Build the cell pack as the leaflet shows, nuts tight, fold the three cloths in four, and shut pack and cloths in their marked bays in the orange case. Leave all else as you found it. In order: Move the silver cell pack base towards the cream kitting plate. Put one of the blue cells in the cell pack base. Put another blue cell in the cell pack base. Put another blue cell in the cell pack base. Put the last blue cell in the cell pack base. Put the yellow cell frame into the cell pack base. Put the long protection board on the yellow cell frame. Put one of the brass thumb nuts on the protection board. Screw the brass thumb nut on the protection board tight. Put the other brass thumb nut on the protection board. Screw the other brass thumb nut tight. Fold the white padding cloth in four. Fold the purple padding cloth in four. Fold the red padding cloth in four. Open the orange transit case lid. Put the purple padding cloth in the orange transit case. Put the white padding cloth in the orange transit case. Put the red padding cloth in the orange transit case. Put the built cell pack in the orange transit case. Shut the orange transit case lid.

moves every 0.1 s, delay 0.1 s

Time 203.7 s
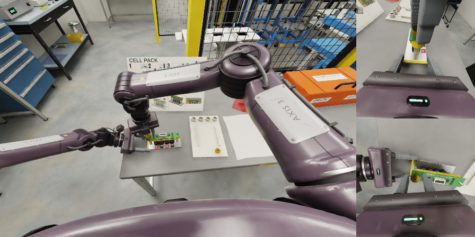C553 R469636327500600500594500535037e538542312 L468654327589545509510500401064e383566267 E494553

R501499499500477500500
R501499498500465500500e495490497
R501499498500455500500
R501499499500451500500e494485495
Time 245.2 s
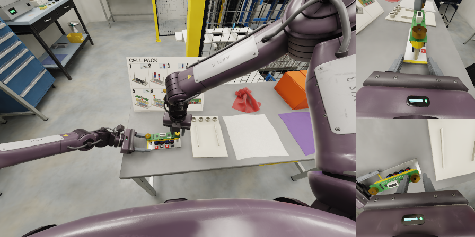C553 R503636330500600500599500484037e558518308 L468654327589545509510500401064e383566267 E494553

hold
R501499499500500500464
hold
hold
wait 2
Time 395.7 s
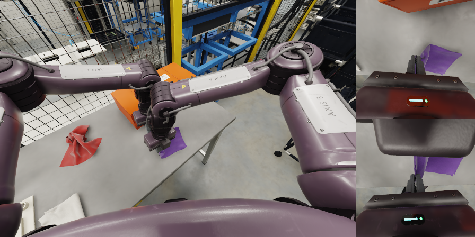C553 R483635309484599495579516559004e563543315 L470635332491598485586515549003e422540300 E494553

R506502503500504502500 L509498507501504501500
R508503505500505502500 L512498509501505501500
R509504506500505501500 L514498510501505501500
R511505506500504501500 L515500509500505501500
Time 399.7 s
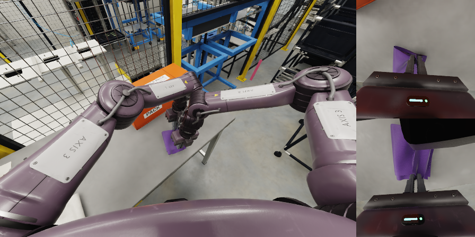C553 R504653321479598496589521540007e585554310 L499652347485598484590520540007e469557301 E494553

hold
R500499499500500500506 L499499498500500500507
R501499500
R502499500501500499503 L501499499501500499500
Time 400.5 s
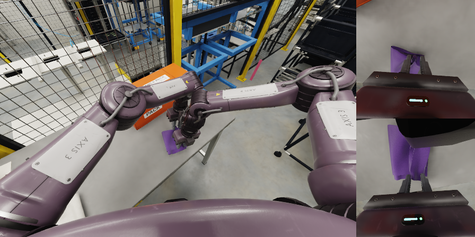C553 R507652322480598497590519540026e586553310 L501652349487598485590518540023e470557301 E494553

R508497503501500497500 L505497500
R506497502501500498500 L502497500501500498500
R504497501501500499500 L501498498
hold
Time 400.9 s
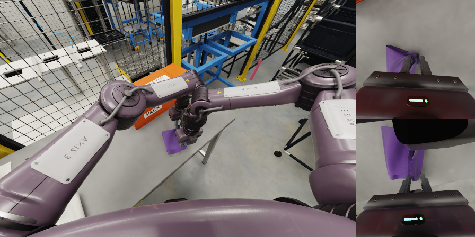C553 R510651324484599498590515540026e587552310 L504651350491599487591514540026e469557301 E494553

R500499500
hold
hold
hold
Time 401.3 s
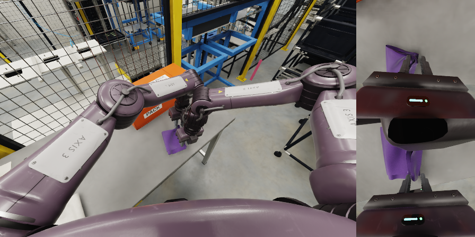C553 R511651324484599499590515541026e587551310 L504651350491599487591513540026e469557301 E494553

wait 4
R498499498 L497499496
R497500498 L496499496
hold
R499499499
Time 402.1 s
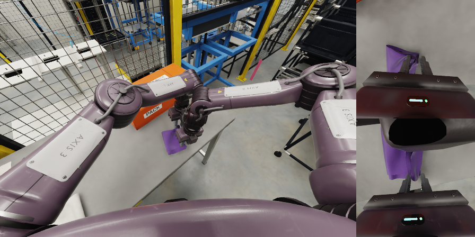C553 R511651324484599499590515541026e587552310 L503650350491599487591513540026e468556302 E494553

hold
hold
Re497496501
Re494489502 L498499497
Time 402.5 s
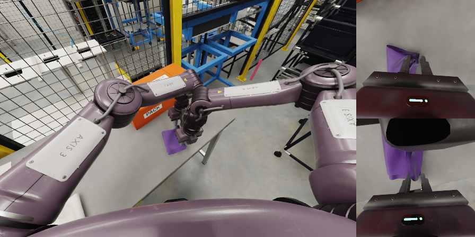C553 R511651324484599499590515541026e587552310 L503650350491599487591513540026e468556302 E494553

Re493486502
Re493489501 Le504500499
R500499499 L499499498
R502499500501500499500 L501499499
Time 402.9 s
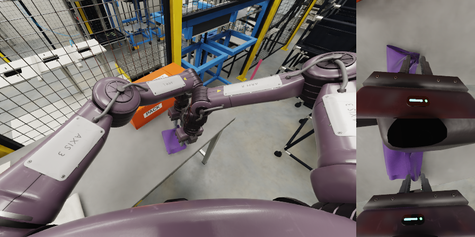C553 R511651324484599499590515541026e585546310 L503650350491599487591513540026e468556301 E494553

R505501500 L503500499500500499500
R505499502501500498500 L505499500501500498500
R506500503 L505500500501500498500
R507500503501500498500 L505500501501500497500
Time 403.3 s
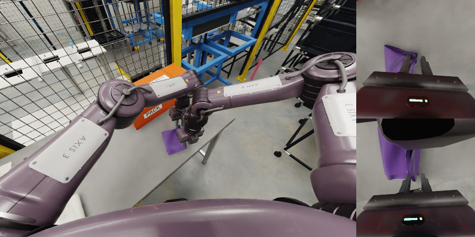C553 R513651325486599500590512541026e585546310 L506651350493599488591512540026e470557301 E494553

R509500503501500498500 L507500501501500497500
R508499503501500498500 L507499501501500498500
R507500502501500498500 L505499500501500498500
R506500501501500498500e496496501 L502499499
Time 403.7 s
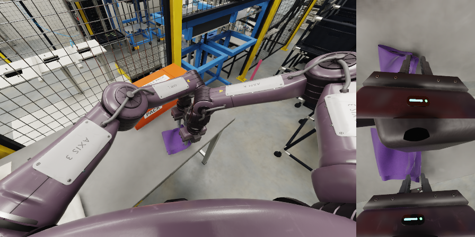C553 R517651327489599501591509541026e586545310 L509651352496599489591508540026e472558300 E494553

R503500501e495493501
R501499500e495494501
L498499497501500500500
R500499499
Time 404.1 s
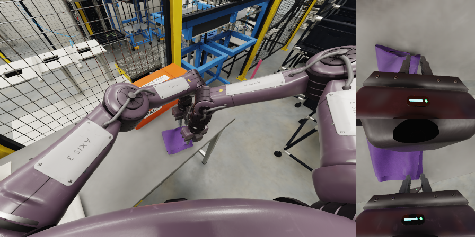C553 R518652327491600502591508541026e586543310 L510651352497599489591507540026e472558300 E494553

hold
hold
R500498499500500499504 L498498498500500499503
R501497499500500499512 L499496498500500499512
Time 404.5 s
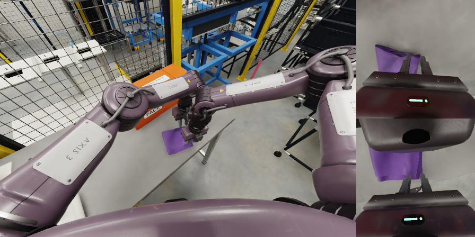C553 R518652327490600502591508541026e586543310 L510652352497599490591507540026e471558300 E494553

R502494500501500499500 L499492497
R503490501501500499520 L499488497501500499519
R503485501501500498500 L497483497501500498500
R503480500 L496479497501500498503
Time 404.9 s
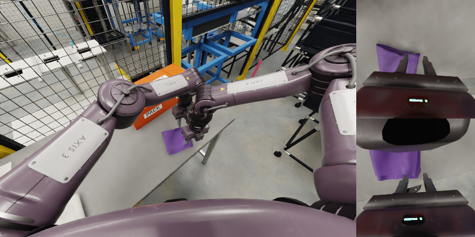C553 R520649328492600502591506541046e586541309 L510649352498600491591506540045e469555301 E494553

R501474500501500498500 L496474497501500498500
R500472499501500497504 L496472496501500498500e483478504
R500476499501500497500e496485498 L495473495501500498500e486478501
R499481499501501498500 L495477496500500498500
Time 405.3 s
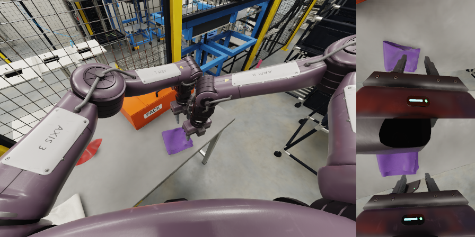C553 R521639328495600504591503541050e587536308 L509638352501600492592502540048e460546303 E494553

R499488499 L497484497
R500494499500500499500 L498491498500500499503
R500497499 L499495498e502495499
hold
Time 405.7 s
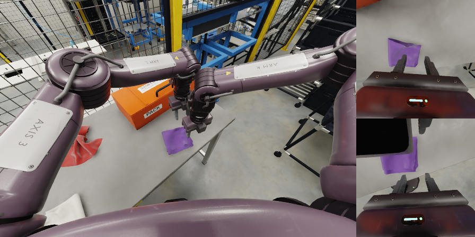C553 R521633329497600505591501540050e587532307 L508630351503600493592500540048e456541304 E494553

hold
L498500498500500500503
hold
hold
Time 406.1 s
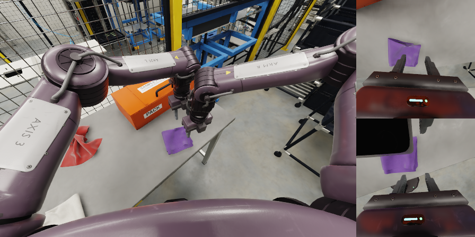C553 R521633328497600505591501541050e587532307 L508630351503600493592500540051e456540303 E494553

L499499498
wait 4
L499499499
hold
L499500499
hold
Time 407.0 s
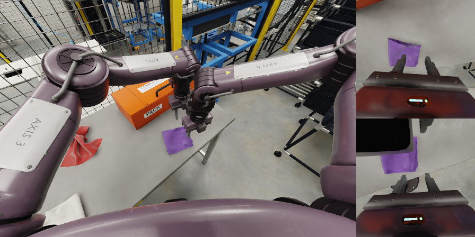C553 R521633328497600505591501541050e587532307 L508630351503600493592500540051e456540303 E494553

hold
R499499499 L499499498
R500497499500499500500 L497498497500499500500
R500493499499497500500 L493496495501498500500
R501488499499495499497 L486493493502496501497
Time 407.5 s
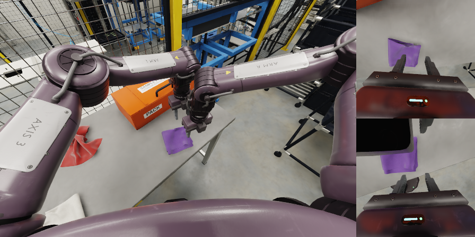C553 R521632328497600504591501541050e587531307 L508630351503600493591500541051e456540303 E494553

R503483500498492498500 L478489490502494501500e476486499
R503480500498488498500 L472486486503492501500e468482497
R502481500498486499500 L468484483503491502500e463483494
R501485500498485499497 L467484483503490502496e465484492
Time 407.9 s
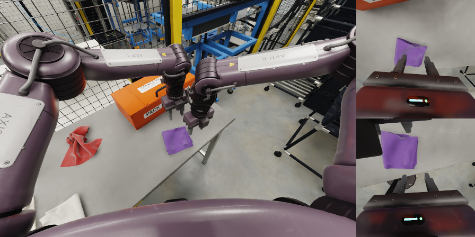C553 R522626329499600501585500552047e587528305 L499626348502600497587500549048e443534303 E494553

R500490500499484499500 L470486484502488502500e470486491
R500494499500484499500 L475489485501486501500e476490492
R500496499500484500500 L479491487500485501500e481491492
R499496500500484500500 L482493487500485500500e484493493
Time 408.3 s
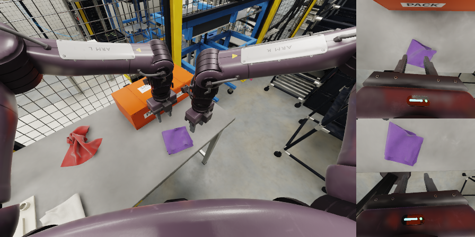C553 R523621329500600500568501573044e587524304 L486619341500600501575499566044e427526298 E494553

R499496500500485500500 L484494487500485500500
R499495499500485500497 L484494487500485500496
R499495499500484500500 L484494488500484500500e489492492
R499496500501484500500 L485494488500484500495e490490491
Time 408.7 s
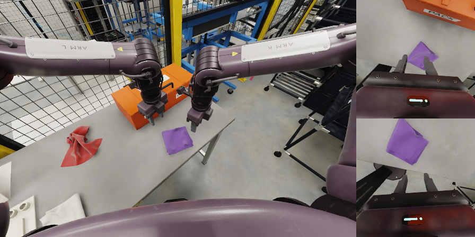C553 R523620330499600499551501586044e587522304 L479617336500600501560499580044e420525295 E494553

R499496500501484500500 L485494487499484501500e488497493
R499496499500484500496 L485494487499484500500e486500493
R499495499500484500500 L485494488500485500500e486497491
R499495500500484500500 L486494489500486500497e490496492
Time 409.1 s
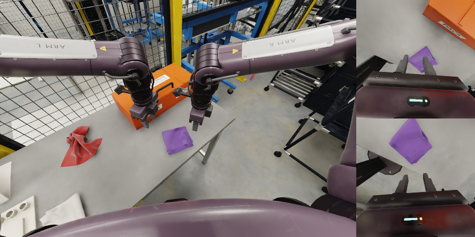C553 R522618330499600499528501596040e586520303 L472615331500600500538500592039e414522291 E494553

R499495499500484500500 L488495490500487500500e490498493
R499496499500485500500 L491497492500490500500
R500496500500485500497e494494499 L494497494500494500500
R500496501500484500500 L497498497500497500500
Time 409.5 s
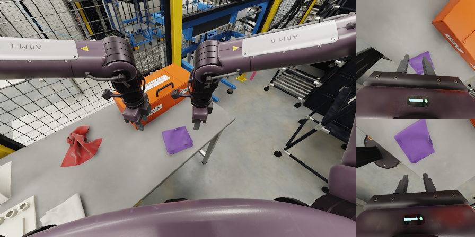C553 R522616330500600499501501600037e585517302 L467613327500600501519499598036e408521287 E494553

R500495500500484500500 L499499498
R499495499500484500500
R499495499501484500500
R500496499501485500500
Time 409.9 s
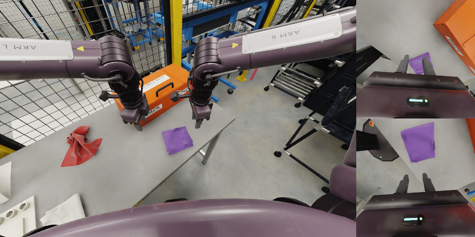C553 R522614331500600499479501598037e584516301 L466613327500600501517499599036e407521287 E494553

R500497499500487500500
R500497499500490500500
R500497500500494500500
R500498499500496500500
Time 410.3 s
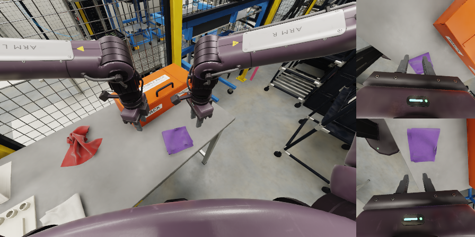C553 R521613331500600500459500591037e584514301 L466613327500600501517499599036e407521287 E494553

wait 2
R500500499
hold
L501499499
R501500499 L502499500
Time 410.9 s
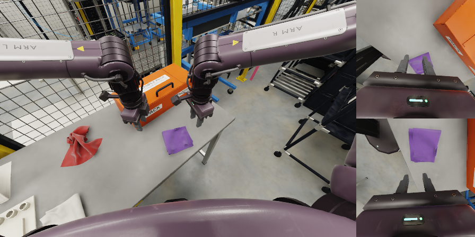C553 R521613331500600499457500590037e584514301 L466613327500600501517499599036e407521287 E494553

hold
hold
R500499499
hold
B500500503
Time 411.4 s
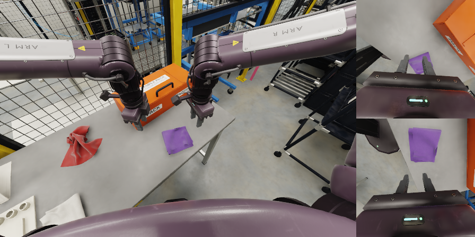C553 R522613331500600499457500590037e584514301 L467612327500600501517499599036e408521287 E494553

B499501512
B498502525
B498502538
L497500498500500500500 B497503550
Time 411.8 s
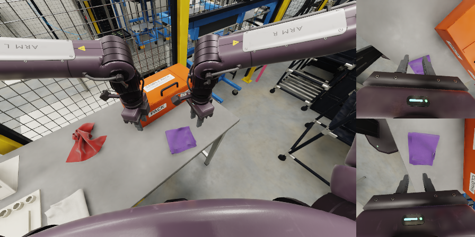C553 R521613331500600499457500590037e583514301 L467612327500600501517499599036e407521287 E494553

L498500498 B497503559
B496504566
B496504571
B495504573
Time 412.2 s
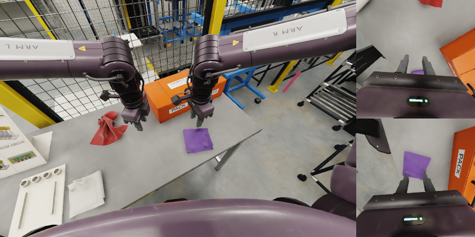C553 R521613331500600499457500590037e586514298 L467613327499600500517500599036e410521290 E494553

B495504574
B496504571
B497504565
B497504558
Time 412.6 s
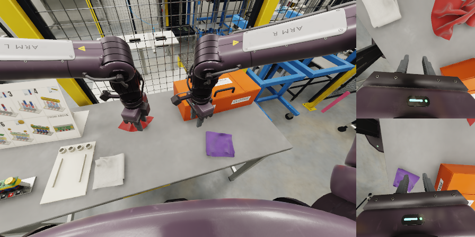C553 R522613331500600500457500590037e586514299 L467613327500600501517499599036e410521290 E494553

B497503549
L501499499 B497502538
B498501525
B499501512
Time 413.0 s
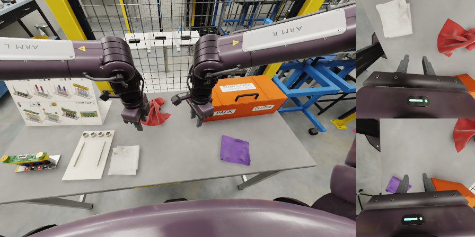C553 R522613331500600499457501590037e585514300 L467613327500600501517500599036e409521288 E494553

hold
hold
hold
hold
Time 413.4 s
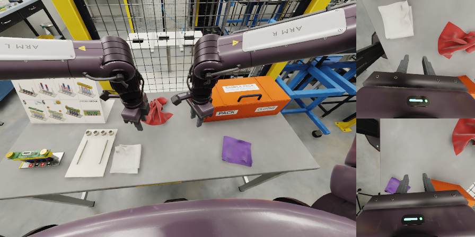C553 R521613331500600499457501590037e583514301 L467613327500600501517500599036e408521287 E494553

hold
R497502502500499500500 L498502503500501500500
R494505508500497500500 L496506508500502500500
R489510516500494500500 L493512516500504500500
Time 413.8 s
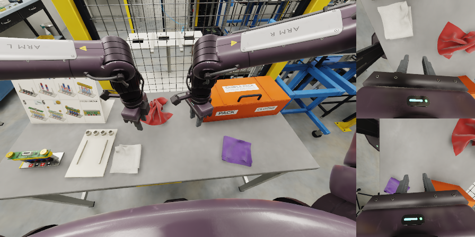C553 R521614333500600499456501590037e583514302 L466613328499600500518500598036e408521288 E494553

R484514522500492500500 L489517524500506500500
R480518527501491500500 L487521530500507500500
R478520530501490500500 L485523533500508500500
R478520531500489500500 L485524533501509499500
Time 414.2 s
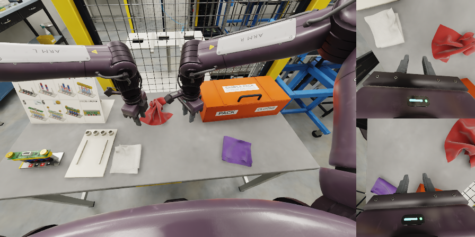C553 R513621343500600499445501583037e573518306 L461622340499600500527501596036e411525291 E494553

R478519531501489500500 L485523533501509499500e516513513
R478519531501489500500e463525511 L486523533501508500500e521513514
R478519531501489501500e463532510 L487522534501508500500e521521515
R478521532501489501500e460536507 L487522532501508500500e520528515
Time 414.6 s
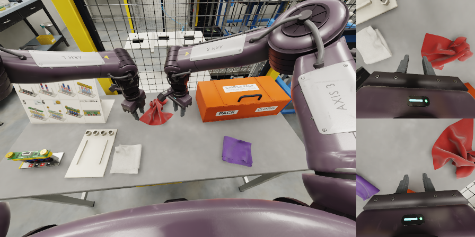C553 R502631359500600499430501571037e553530312 L454634357500600500541500591036e419533297 E494553

R479521532501489500500e455541503 L488520529501507500500e520529513
R481518528501490500500e452542497 L491515521501505500500e519526510
R484516523501492500500e452538490 L494510512500504500500
R489511515501494500500e459532489 L497504505
